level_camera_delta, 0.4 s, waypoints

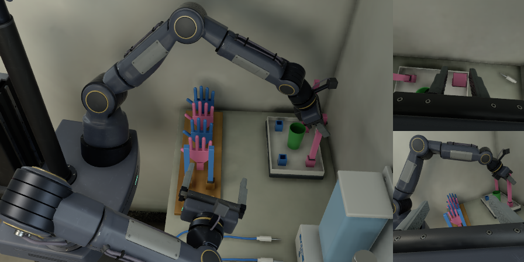R 41 744 559, 18 7 98, 96 21 -19, 110. L 379 910 868, 58 82 -4, -6 0 -100, 38. Base. Camera 1112, 0 73 68, 100 1 0

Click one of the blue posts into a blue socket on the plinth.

R501501500 L477476502500500501502 B500500500
